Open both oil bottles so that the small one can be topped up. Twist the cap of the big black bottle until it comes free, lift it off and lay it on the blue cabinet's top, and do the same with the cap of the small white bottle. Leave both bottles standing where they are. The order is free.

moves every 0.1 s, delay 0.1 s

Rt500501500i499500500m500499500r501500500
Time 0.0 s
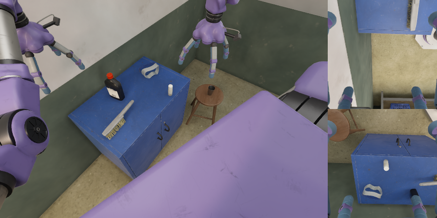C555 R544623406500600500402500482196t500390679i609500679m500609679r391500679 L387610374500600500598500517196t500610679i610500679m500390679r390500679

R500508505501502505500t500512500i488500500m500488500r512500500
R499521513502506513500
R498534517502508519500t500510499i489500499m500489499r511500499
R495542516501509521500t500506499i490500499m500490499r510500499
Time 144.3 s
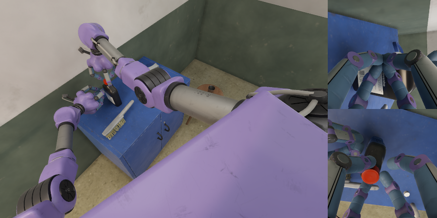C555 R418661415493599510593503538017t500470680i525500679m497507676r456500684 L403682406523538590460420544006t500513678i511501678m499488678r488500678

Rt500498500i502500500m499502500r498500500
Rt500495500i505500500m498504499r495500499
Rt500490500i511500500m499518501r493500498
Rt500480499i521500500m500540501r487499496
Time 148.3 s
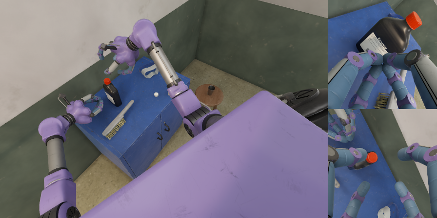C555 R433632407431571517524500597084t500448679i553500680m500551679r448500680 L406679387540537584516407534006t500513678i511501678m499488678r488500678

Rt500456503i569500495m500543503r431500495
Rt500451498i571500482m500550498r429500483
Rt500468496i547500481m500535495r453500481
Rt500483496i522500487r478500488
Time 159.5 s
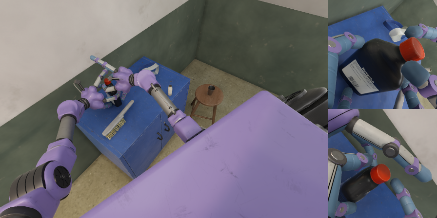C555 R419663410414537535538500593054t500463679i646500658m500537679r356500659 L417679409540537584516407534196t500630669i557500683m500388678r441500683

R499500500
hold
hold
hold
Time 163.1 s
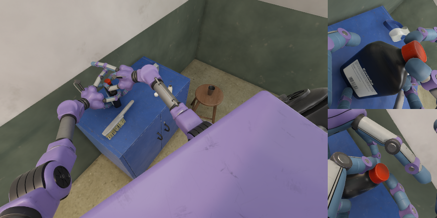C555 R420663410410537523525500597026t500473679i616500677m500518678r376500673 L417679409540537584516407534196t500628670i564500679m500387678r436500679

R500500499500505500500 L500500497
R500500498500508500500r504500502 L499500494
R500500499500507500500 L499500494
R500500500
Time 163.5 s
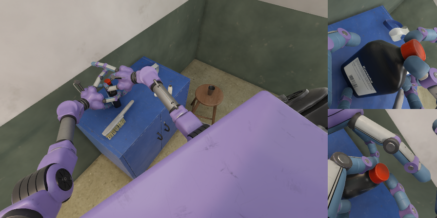C555 R420663410412538528531500595026t500473679i616500677m500518678r378500675 L417679408540537584516407534196t500628670i564500679m500387678r436500679

hold
hold
hold
Li491500502r509500502
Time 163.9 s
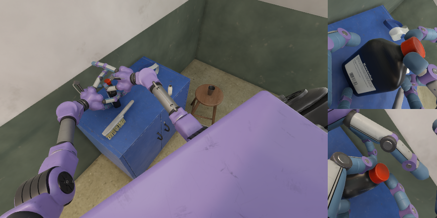C555 R420663410413538531533500594026t500473679i616500677m500518678r379500675 L417679407540537584516407534196t500628670i564500679m500387678r436500679

Li493500503r507500503
Li492500502r508500502
Li489500500r511500500
Li488500499r513500499
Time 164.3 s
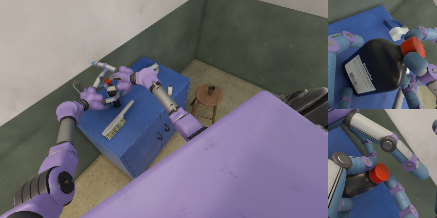C555 R420663410413538531533500594026t500473679i616500677m500518678r379500675 L417679407540537584516407534196t500628670i557500682m500387678r443500682

Li488500499r513500499
Lt500501500i488500499r514501498
Rr503500501 Li488500499r515501497
Li487500498r515501496
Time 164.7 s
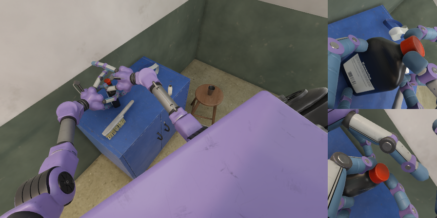C555 R419663410413537531533500594026t500473679i616500677m500518678r380500676 L417679407540537584516407534196t500629669i548500682m500387678r449500682

Lt500501499
Rm500464474r503500501 Lr515501496
Li489499497
Lt500501500
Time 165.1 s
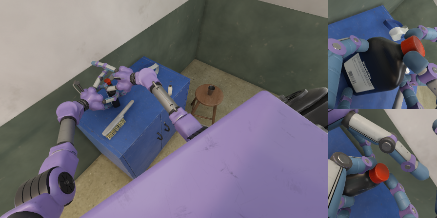C555 R420662410413537531534500594026t500473679i616500677m500518678r383500676 L417679407540537584516407534196t500630669i547501683m500387678r449500682

R501501499500497500500
R501501500500494500500
R501501501500490500500
R501501502500487500500
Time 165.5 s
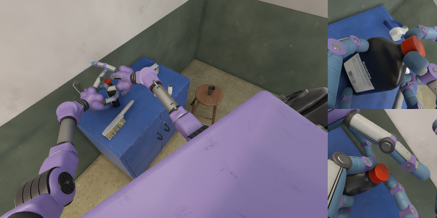C555 R419662410411537527529500596026t500473679i616500677m500518678r384501677 L417679407540537584516407534196t500631669i547501682m500387678r449500682

R501501502500485500500
R501501502500484500500m502466476
R501501501500485499500
R502501501500487499500t500531481m503468479
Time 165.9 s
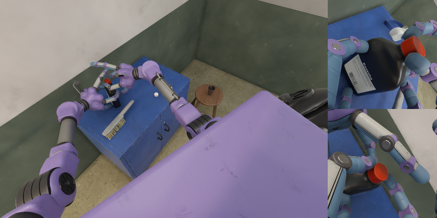C555 R419662411408537509510500600026t500471680i616500677m498516676r384500677 L417679407539537584516407534196t500631669i545499682m500387678r448501683

R502501500499490500500
Rt500532480m505470481
hold
R502501498500498499500
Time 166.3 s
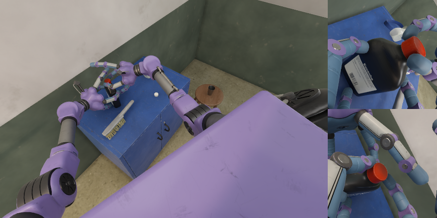C555 R419662411407537501501500600026t500470680i616500677m497515675r384500677 L417679407539537584516407534196t500631669i545499681m500387678r447501683

hold
hold
R501502499500493500500t500533479m506471482
R501502500500488500500
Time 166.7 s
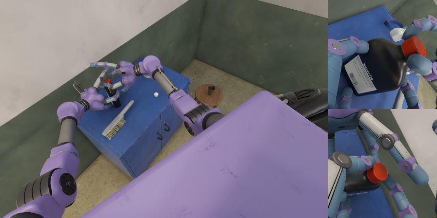C555 R419662411407537500500500600026t500471680i616500677m497515675r384500677 L417679407539537584516407534196t500631669i545499681m500387678r447501683

R501501502500485499500
R501501502499484499500
R501501501499486499500t499533479m506472483
R502501500500489500500
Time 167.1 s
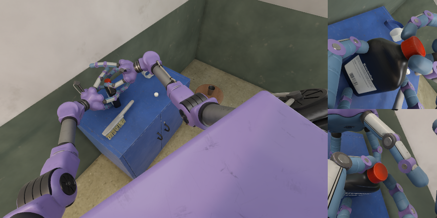C555 R419662411409537483482500598026t500471680i616500677m498516676r384500677 L417679407539537584516407534196t500631669i545499682m500387678r447501683

R502500500t499532479m504469480
Rt499528482m500463474
Rt499525484m499460471
Rt499524485m498458470
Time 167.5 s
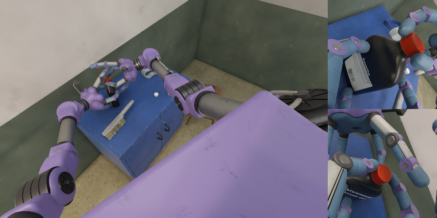C555 R419663411410537477475500597026t500478676i616500677m503523681r384500677 L417679407540537584516407534196t500631669i541500681m500387678r454500681

Li495500499
Li512500501r487500501
Lr486500502
Lr485501502
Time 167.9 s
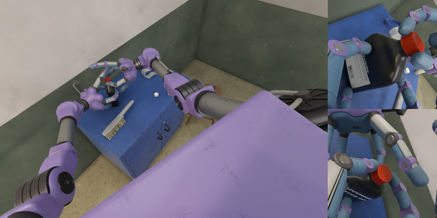C555 R419663411410537477475500597026t500477676i616500677m503522680r384500677 L417679407540537584516407534196t500631669i545500682m500387678r450500681

Rt500524486m498458469 Li510500500r489500500
Li508500499r493500498
Li508500498r493500497
Li508500498r493500497
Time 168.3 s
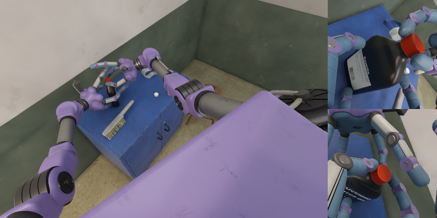C555 R419663411410537477475500597026t500476677i616500677m502521680r384500677 L417679407540537584516407534196t500631669i557500681m500387678r437500682

Lt500499500i509500498r492500498
Li511500499
Lt500499500i509500499
Lt500499501
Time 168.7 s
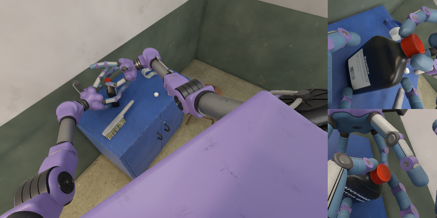C555 R419663411410537477475500597026t500476677i616500677m502521680r384500677 L417679407540537584516407534196t500630669i568500679m500387678r429500679

hold
hold
Rt500519489m498468479 Lt500499500
Rt500507497m499488494 Lt500499500
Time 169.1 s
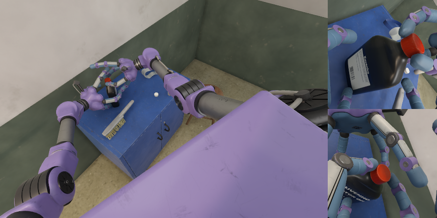C555 R419663411410537477475500597026t500476677i616500677m501521680r384500677 L417679407540537584516407534196t500629670i572500679m500387678r428500679

Rt500499500m500501500 Lt500499500
Rt500497500m500503500 Lt500499500
Rt500495499m500504499
Rt500484500i515500492m500518498r486500492
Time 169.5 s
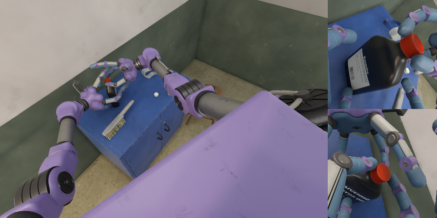C555 R419663411410537477475500597032t500473678i616500677m501524680r384500677 L417679407540537584516407534196t500627670i572500679m500387678r428500679

R500500500i517500491m499520498r479500489
Rt500493501i517500490m499513499r480500488
Rt500501501i516500489m499503501r485500489
Ri514500489r491500492
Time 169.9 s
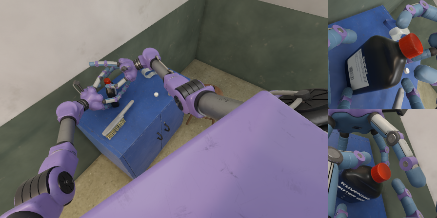C555 R419663411410537477475500597062t500459678i633500668m500541678r364500666 L417679407540537584516407534196t500627670i572500679m500387678r428500679

Rr488500490
Ri504500496
Ri505500496
Rr498500498 L498500497
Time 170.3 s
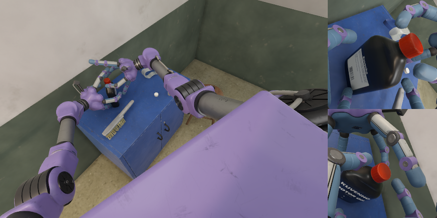C555 R419663411410537477475500597058t500461679i641500662m500539679r355500658 L417679407540537584516407534196t500627670i572500679m500387678r428500679

L496500492
R504499501i501500499 L494500486
R508497502 L492500483
R513493501500503499500 L490500479
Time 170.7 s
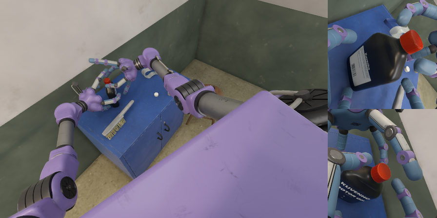C555 R420662411410537477475500597058t500461679i646500657m500539679r354500658 L415679403540537584516407534196t500627670i572500679m500387678r428500679

R516488499500505497500 L489500476
R519481498501507495500 L488500474
R519475500502507492500 L489500475
R516471498502508489500 L489500477
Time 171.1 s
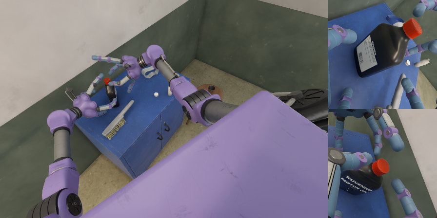C555 R426657411411542483482500598058t500461679i646500658m500539679r354500658 L411679394540538584516407534196t500627670i572500679m500387678r428500679

R512469497501510486500 L491500480500500500500
R501476496496516484500 L493500486
R491485497490523483500 L495501491
R486490497488527484500 L497501495
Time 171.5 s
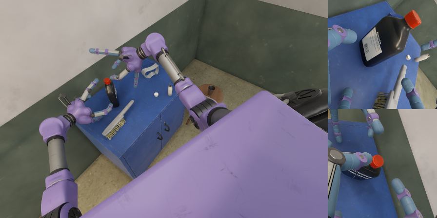C555 R431646411421561500503505600058t500461679i646500658m500539679r354500658 L407679386540538584516407534196t500627670i572500679m500387678r428500679

R487489498488529484500
R487489498488529484500
R486490498488529483500
R486491498488528483500
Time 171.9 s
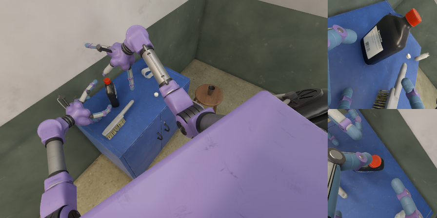C555 R426643410441579516546517587058t500461679i646500658m500539679r354500658 L406679385540538584516407534196t500627670i572500679m500387678r428500679

R486490498487528483500
R485491498487529483500
R485491498488528483500
R486491499489526484500
